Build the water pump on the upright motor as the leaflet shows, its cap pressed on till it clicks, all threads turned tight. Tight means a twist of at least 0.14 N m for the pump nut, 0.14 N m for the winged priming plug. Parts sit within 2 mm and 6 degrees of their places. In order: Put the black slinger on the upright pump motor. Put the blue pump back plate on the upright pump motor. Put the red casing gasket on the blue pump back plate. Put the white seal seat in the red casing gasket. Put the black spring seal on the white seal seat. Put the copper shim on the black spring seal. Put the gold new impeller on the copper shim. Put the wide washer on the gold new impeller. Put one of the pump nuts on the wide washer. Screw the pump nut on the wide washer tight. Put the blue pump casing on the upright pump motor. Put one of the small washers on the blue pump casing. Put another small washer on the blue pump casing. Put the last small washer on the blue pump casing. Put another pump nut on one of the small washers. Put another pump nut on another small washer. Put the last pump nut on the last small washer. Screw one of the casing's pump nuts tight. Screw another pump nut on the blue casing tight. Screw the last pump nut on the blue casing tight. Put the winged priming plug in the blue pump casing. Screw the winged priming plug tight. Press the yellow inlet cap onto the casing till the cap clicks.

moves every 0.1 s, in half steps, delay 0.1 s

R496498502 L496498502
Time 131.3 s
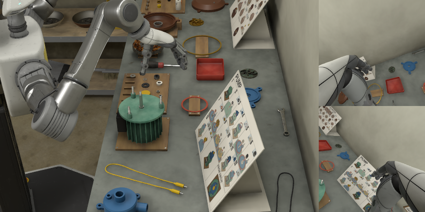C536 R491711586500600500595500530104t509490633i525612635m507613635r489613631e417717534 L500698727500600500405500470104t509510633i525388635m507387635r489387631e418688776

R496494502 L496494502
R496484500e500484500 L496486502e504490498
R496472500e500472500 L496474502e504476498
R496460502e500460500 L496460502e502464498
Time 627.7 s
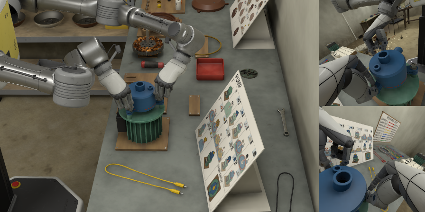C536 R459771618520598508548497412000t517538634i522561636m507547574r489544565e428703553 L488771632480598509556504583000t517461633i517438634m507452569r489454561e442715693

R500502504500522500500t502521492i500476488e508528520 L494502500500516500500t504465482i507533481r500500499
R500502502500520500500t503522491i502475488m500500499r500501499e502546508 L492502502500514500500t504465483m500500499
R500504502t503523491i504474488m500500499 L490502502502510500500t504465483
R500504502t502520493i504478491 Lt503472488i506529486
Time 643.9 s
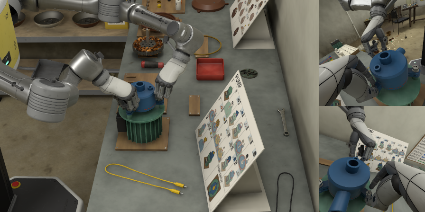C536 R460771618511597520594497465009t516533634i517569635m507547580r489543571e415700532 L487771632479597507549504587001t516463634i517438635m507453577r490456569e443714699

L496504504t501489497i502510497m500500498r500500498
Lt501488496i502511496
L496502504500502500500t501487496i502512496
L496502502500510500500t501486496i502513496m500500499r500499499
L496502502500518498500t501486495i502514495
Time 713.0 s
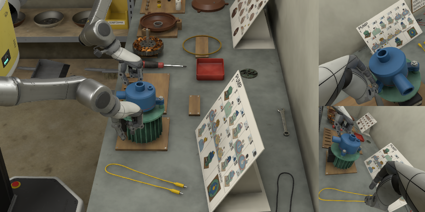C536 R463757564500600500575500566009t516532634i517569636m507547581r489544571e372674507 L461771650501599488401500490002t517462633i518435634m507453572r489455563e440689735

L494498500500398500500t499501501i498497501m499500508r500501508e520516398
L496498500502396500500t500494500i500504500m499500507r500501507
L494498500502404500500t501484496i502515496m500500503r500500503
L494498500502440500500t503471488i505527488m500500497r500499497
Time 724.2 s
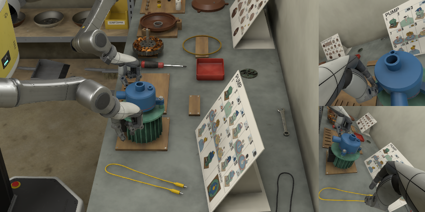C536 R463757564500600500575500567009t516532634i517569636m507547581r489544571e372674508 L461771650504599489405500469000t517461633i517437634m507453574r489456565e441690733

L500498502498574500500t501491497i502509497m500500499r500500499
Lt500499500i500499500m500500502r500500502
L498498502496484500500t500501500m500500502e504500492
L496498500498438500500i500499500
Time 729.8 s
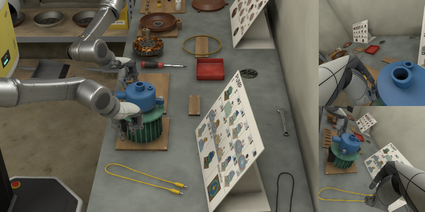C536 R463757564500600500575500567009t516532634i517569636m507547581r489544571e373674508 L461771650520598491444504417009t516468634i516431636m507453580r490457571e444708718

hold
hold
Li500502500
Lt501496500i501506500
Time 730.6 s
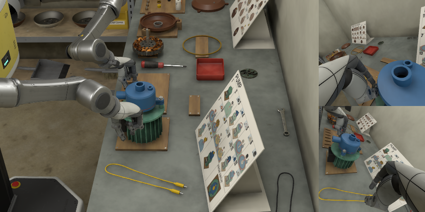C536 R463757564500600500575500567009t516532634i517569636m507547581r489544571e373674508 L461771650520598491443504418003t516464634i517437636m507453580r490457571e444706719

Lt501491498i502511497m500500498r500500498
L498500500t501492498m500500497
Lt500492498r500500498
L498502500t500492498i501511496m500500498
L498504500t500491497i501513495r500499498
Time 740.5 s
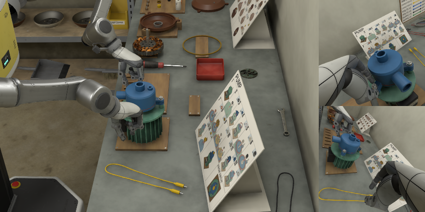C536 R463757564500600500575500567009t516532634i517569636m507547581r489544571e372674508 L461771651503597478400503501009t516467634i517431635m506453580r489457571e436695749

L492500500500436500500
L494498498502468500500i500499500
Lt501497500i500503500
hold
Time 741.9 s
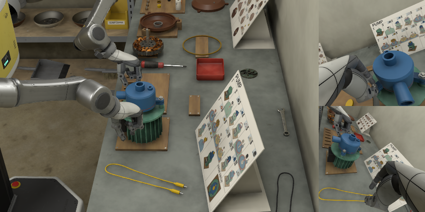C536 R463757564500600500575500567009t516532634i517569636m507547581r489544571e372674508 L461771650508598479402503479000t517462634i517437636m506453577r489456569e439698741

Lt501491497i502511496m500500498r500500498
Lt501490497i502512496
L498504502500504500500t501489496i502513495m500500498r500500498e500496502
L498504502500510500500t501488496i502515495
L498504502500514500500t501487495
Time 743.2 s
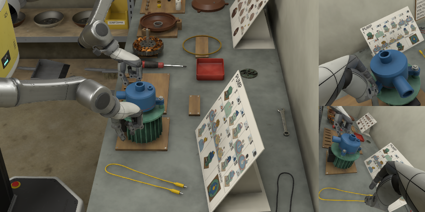C536 R463757564500600500575500567009t516532634i517569636m507547581r489544571e373674508 L461771650503598478400504504000t517461634i517437636m507452573r489455564e437697747

L498502502500516500500t502477491i505525489m500500499
L498504502500516500500t502476490i505526488e496492512
Re504502500 L498504502500516500500t502475490i505527488m500500499r500500499
Lt502474489i505528487m500500499
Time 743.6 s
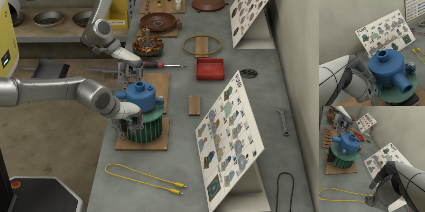C536 R463757564500600500575500567009t516533634i517569636m507547581r489544571e373673508 L461771650501598478401504513000t517461634i517437635m507452572r489455564e436695750

L498502502498506502500t503473488i506529486r500499499
Lt503472487i506530485m500500499
L498504500500502500500t503471487i506531485m500500499
Lt503470486i506532484r500500499
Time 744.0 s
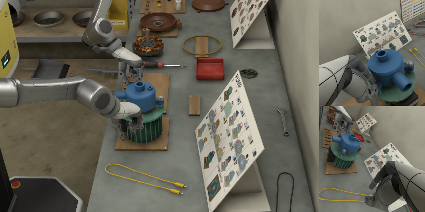C536 R463757564500600500575500567009t516532634i517569636m507547581r489544571e373674507 L461771650500597478401504515000t517461634i517437635m507452571r489454563e435695751

Lt503469485m500500499
Lt503468485i507533482m500500499
Lt503467484i507534481
L498504500500504502500t503467484i507535481m500500499r499499499
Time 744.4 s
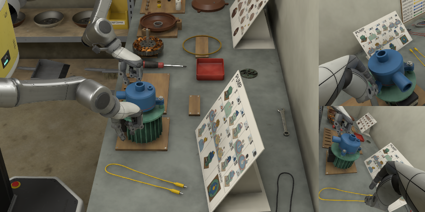C536 R463757564500600500575500567009t516532634i517569636m507547581r489544571e373674507 L461771650500597478401504515000t517461634i517437635m507452570r489454562e435695751

L498504500500508502500t504466483i508536480m500500498
L498504500500510500500t504465482i508537479
L498504500500512500500t504464481i508538478r500500499
Lt504464481m500499499
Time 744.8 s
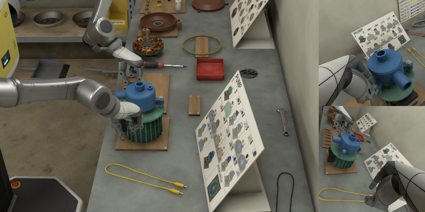C536 R463757564500600500575500567009t516532634i517569636m507547581r489544571e373674507 L461771651499598478402504520000t517461634i517437635m507452568r489453561e435695752

Lt503467484i507535481
Lt501484495i503517494m500501500
L496504498498500502500t500499500i500499500m500501501r500500501
L496502498498484502500t500501500
L494498500500464500500i500499500
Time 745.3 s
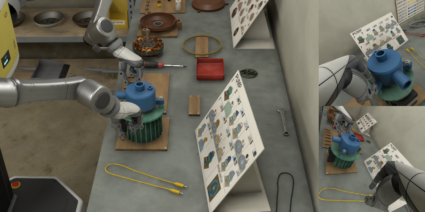C536 R463757564500600500575500567009t516532634i517569636m507547581r489544571e373674507 L461771651499597477402504520002t516462634i517436636m507452568r489454561e435695751

L496498500502468500500e515502468
L496498500502484500500t500501500i500499500
Lt499504499i499496499
Lt499504499i499495499
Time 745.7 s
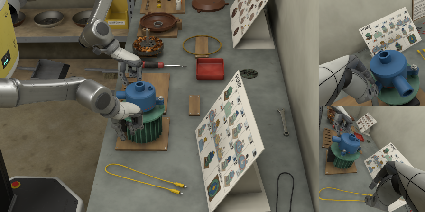C536 R463757564500600500575500567009t516532634i517569636m507547581r489544571e373674507 L461771650503598478400503502004t516463634i517435636m507452569r489454561e437695747

Li499497500m500500501r500500501
Lt500502501m500501505r500502505
L496500500500474500500m500501504r500501506
L496500500498438500500i500501500m500502505r500501506e523518436
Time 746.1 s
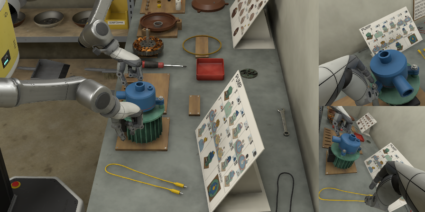C536 R463757564500600500575500567009t516532634i517569636m507547581r489544571e373674507 L461771651503598478400503500010t516468634i516430636m507453571r489455564e438696745

L494500498500416500500m500500506r501501505
L494500496502410500500m500499507r501502504e528524398
L494500496502408500500
L494498498502408500500
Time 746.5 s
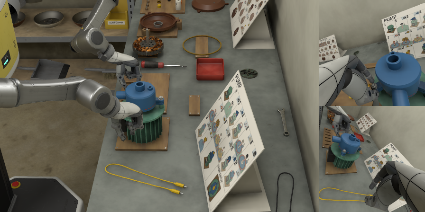C536 R463757564500600500575500567009t516532634i517569636m507547581r489544571e373674507 L461771650514597482417502444009t516468634i516431636m507453579r490457571e443702727

L494498500504434500500
L496498502504470500500i500501500e502526470
Lt501496500i501505500
Li501506500
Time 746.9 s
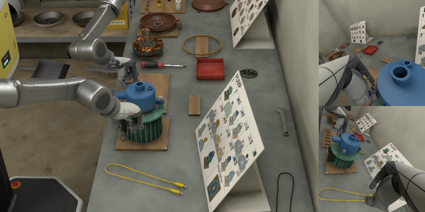C536 R463757564500600500575500567009t516532634i517569636m507547581r489544571e373673507 L460771650519598490444503417009t516468634i516431636m507453580r490457571e444707719

Lt501496500i501506500
Lt500499500i500503499
Lt500493498i501508497m500500499r500499499
Lt501492498i501509497m500500498r500499498
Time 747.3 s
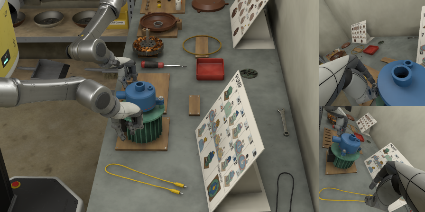C536 R463757564500600500575500567009t516532634i517569636m507547581r489544571e373674507 L461771650519598491444503417002t516463634i517437635m507453580r490456571e444707719

Lt500493498m500500497
L498500500t500494499r500500498
L498502500t500494499i501509498
Lt500493498m500500499
L498504502t500493498i502510497m500500499r500500499
Lt500493498m500500499
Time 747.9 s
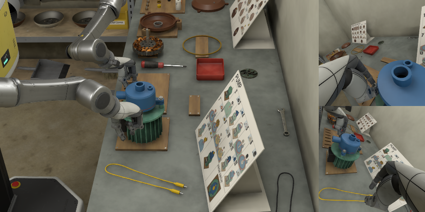C536 R463757564500600500575500567009t516532634i517569636m507547581r489544571e373673507 L460771650520598491444503417001t516462634i517437636m507452576r490456568e444707719

L498504502500504500500t500493498
L498504502500508500500t500492497i502511496m500500499r500500499e502484502
Re504504502 L498502502500512500500t500491497e504474504
L498502502500514500500t500495499i501508498e500476506
L500502500500514500500t500495499
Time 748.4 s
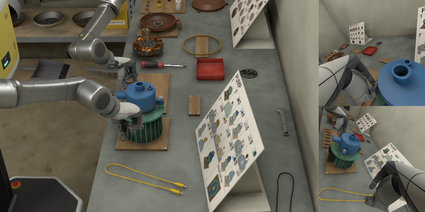C536 R463757564500600500575500567009t516533634i517569636m507547581r489544571e373674508 L461771650519598489438504422001t516462634i518437636m507452575r490456567e444703720

L498502502500514500500t500494498i501509497
L498504502500514500500t500495498i501508497r500500501
L498504502498512500500t500495498m499500501e500492512
L498502502498512502500t499495499
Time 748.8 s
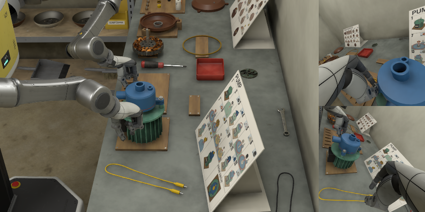C536 R463757564500600500575500567009t516532634i517569636m507547581r489544571e373674508 L461771650519597488431504427002t516462633i517437635m507452575r490456567e444701722

L498502502500514502500t499495499
L498502502500514500500t499495499
L498502502500514500500t499495499
L498502502500510500500t499495499
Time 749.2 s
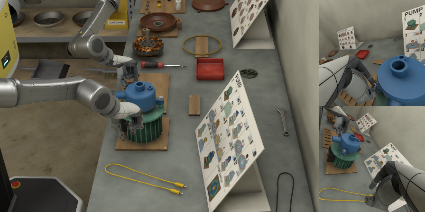C536 R463757564500600500575500567009t516532634i517569636m507547581r489544571e372674508 L461771650517598486424503435002t516463634i517436635m506452576r490456568e443700724

Lt499495499i501508498
Lt500498499i501504499
Lt500500499i500500499
Lt500501500i500500499
Lt500501500i500499500
Lt500502500
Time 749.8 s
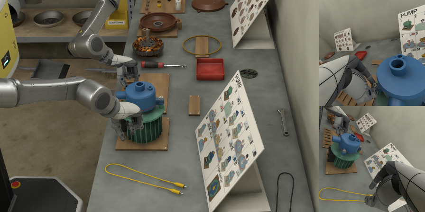C536 R463757564500600500575500567009t516532634i517569636m507547581r489544571e372674507 L461771650516598485423503436004t516463633i517434636m506452577r490456568e443700725

Lt500503500i500498500
L498500504500528500500t499503501
L500496504500566500500t499503501i499498500e487478570
L500494506500564500500t500501500
L498494506498534500500
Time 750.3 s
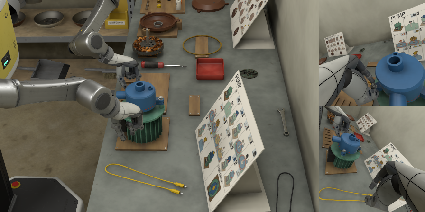C536 R463757564500600500575500567009t516532634i517569636m507547581r489544571e373674508 L461771650512598482408504460009t516467634i517432635m506452577r490456568e441696734

Li500499500m500500501r500500502
Lm500500502
Lt500500501m500500502r500500503
Lm500500502
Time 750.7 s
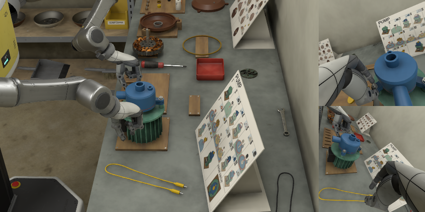C536 R463757564500600500575500566009t516532634i517569636m507547581r489544571e373674507 L461771650510598480405503468009t516467634i517431636m507452578r490456570e441696736

hold
Lm500501501
Lt500501500
Lm500500501
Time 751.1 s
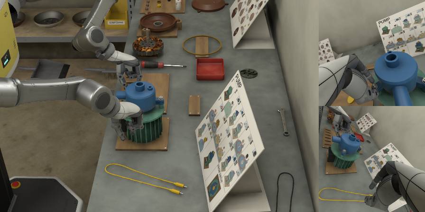C536 R463757564500600500575500567009t516532634i517569636m507547581r489544571e373674508 L461771650510598480405503468010t516468635i517431636m507453580r490456571e441696736

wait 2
Re502512502 L498486504
L498472504
L498452502
L498436500
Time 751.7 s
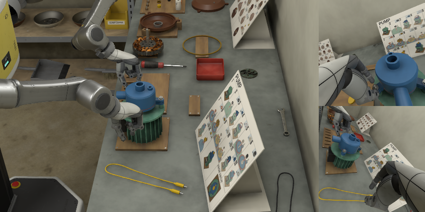C536 R463757564500600500575500567009t516532634i517569636m507547581r489544571e372675507 L461766650510597480405503468010t515468635i517431636m507453580r490456571e440693737

L496430502e492452504
L498432502e490448502
L498446502
L498464502
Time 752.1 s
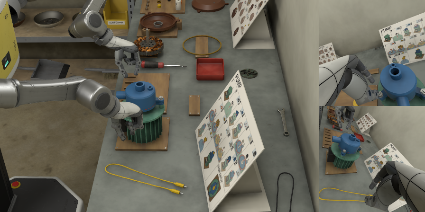C536 R463757564500600500575500567009t516532634i517569636m507547581r489544571e372675507 L461753650510597480405503468010t515468635i517431636m507453580r490456571e438684739

L498480502
hold
hold
hold
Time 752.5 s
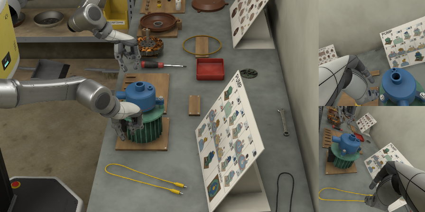C536 R463757564500600500575500567009t516532634i517569636m507547581r489544571e372675507 L461750650510598480405503468010t515468635i517431636m507453580r490456571e438682739

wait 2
Lt499504500i500494501m500500504
Lt497517502i501481502m499496522
Lt495531501i504469502m498472546
Lt495533499i507466499m498449548
Lt496526496i506476496m501439529
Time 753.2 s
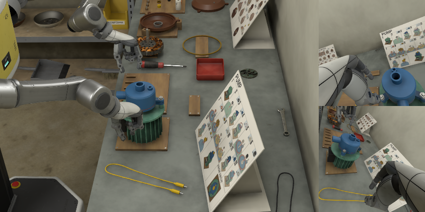C536 R463757564500600500575500567009t516532634i517569636m507547581r489544571e372675507 L461750650510598480405503468052t512491637i519405638m505439618r490456571e438682739

Lt498514497i505488497m502464508
Lm502482500
Li502496499
L500498506t501496501i501500500m500503500
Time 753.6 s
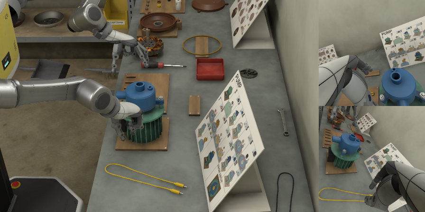C536 R463757564500600500575500567009t516532634i517569636m507547581r489544571e372675507 L461750650510598480405503468104t509510633i525388635m507388635r490456571e438682739

L508498516502502500500t501492501i500505501m500509500
L520496528504506500500t502490500i500508500m500512500
L531496542504510502500t502490500i500510500m500511500
L539498549504512502500t502490500i500510499m500511500
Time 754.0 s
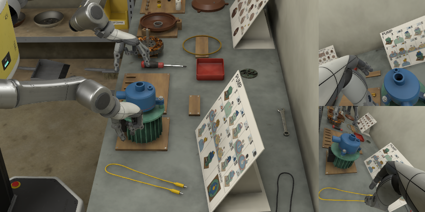C536 R463757564500600500575500567009t516532634i517569636m507547581r489544571e372675507 L464750654509598482404503471087t510501634i525395636m507399635r490456571e436682744

L541504553504512502500t502490500i500510500m500511500e479502550
L539514551504512502500t502489500i500510500m500511500e481506544
L535528545506512502500t502489500i500510500m500511500e487516534
L529542536506514500500t502490500i500510500m500511500e492526524
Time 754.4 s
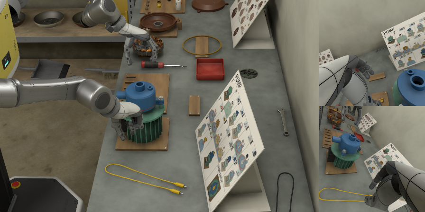C536 R463757564500600500575500567009t516532634i517569636m507547581r489544571e372675507 L472752664505599485402502480061t512488634i525408635m507413635r490456571e432683754

L520554526506516500500t502490500i500511500m500511500e496532520
L512560518508518502500t501491500i500511500m500510500e502536508
L508564514508516502500t501491500i500511500m500510500e504536506
L506564512506514500500t501491500i500511500m500505500
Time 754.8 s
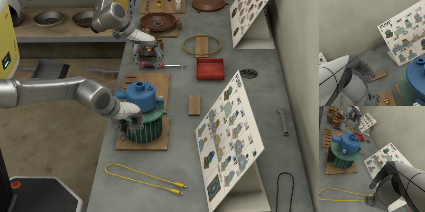C536 R463757564500600500575500567009t516532634i517569636m507547581r489544571e372675507 L477766670502600491400501493032t514475634i525424635m507428635r490456571e432689756

L506564512504514500500t501492500i500505500m500504500
L504564510504514500500t500497500i500505500
L504566510506512500500t500497500e506542496
L506564510506512500500t500496499i500504499m500503499e506536494
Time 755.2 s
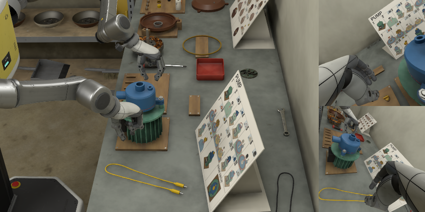C536 R463757564500600500575500567009t516532634i517569636m507547581r489544571e372675507 L478780672501600495400501503020t515468634i525431636m507432635r490456571e432698757

L506564510506514500500t500501500i500501500m500501500e506536496
L506562510504512500500t500499500i500501500m500501500e506538494
L504554510504510500500t500493498i500504499m500503499r500500498
L502542508502508500500t500501500i500501500m501500500r500501500
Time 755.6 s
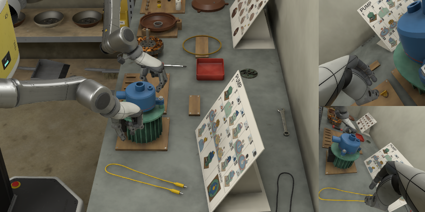C536 R463757564500600500575500567009t516532634i517569636m507547581r489544571e372675507 L480793673500600500401500512015t516465634i525434635m507434635r490456571e433705756

L500520504t500501500i500499500m500499500
L500506504500502498500r500500501
L498498502t500501501
hold
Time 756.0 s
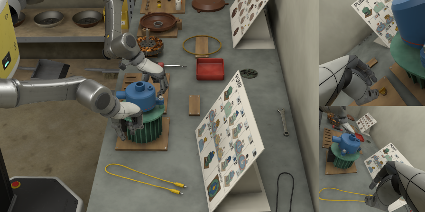C536 R463757564500600500575500567009t516532634i517569636m507547581r489544571e372675507 L481796674500600500401500515017t516466634i525433635m507433635r490457571e433707756

hold
hold
L498498500
hold
L498498500
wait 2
L498512500500504500500
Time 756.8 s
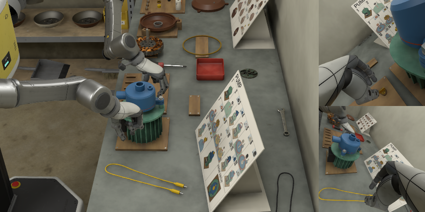C536 R463757564500600500575500567009t516532634i517569636m507547581r489544571e372675507 L480796674501600500401501515017t516467634i525433635m507433635r490456571e433707756

L498526500500506500500
L498536500500508500500
L500536500500508500500
L498530500500506500500
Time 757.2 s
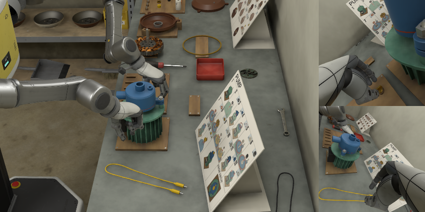C536 R463757564500600500575500567009t516532634i517569636m507547581r489544571e372675507 L480803673500600500402500520017t516467634i525433635m507433635r490456571e433712755

L498522502e502512494
L496512502
L498502502
hold
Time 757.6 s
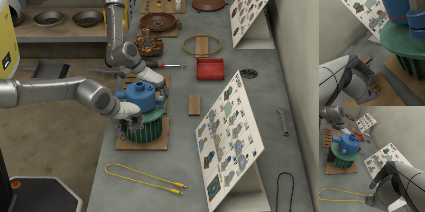C536 R463757564500600500575500567009t516532634i517569636m507547581r489544571e372675507 L480806673500600501402500521017t516467634i525433635m507433635r490456571e433714755

Lt500498500i500501500m500501500
Lt501495500i500504500m500504500
Lt501495500
Lt501495500i500504500m500504500
Lt501496500i500504500m500504500
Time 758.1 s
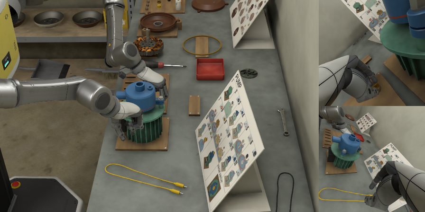C536 R463757564500600500575500567009t516532634i517569636m507547581r489544571e372675507 L480806673500600500402500521008t517461634i525437635m507437635r490456571e433714755

Lt501496500i500504500m500504500
Lt501496500i500505500m500504500
Lt501496500i500505500m500505500
Lt500499500i500501500m501500500
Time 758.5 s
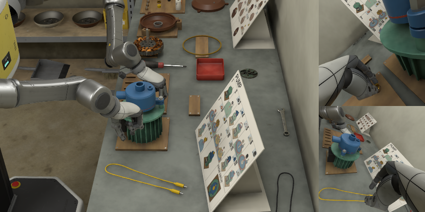C536 R463757564500600500575500567009t516532634i517569636m507547581r489544571e372675507 L480806673500600500402500521001t517459635i526441636m507441636r490456571e433714755

Lt501493497i499503498m500502498r500500499
Lt501486494i498505497m499505496r500500497
Lt502482493i498508497m499508496
Lt501484494r500500497
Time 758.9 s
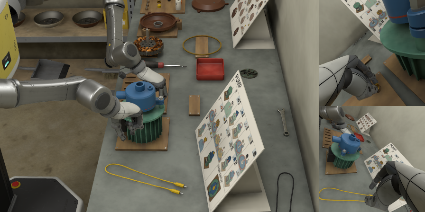C536 R463757564500600500575500567009t516532634i517569636m507547581r489544571e372675507 L480806673500600500402500521000t517456634i525441635m507441634r490456568e433714755

Lt501485495m500507497r500500497
Lt501485495r500500497
Lt501485495r500500497
Lt501485494r500499497
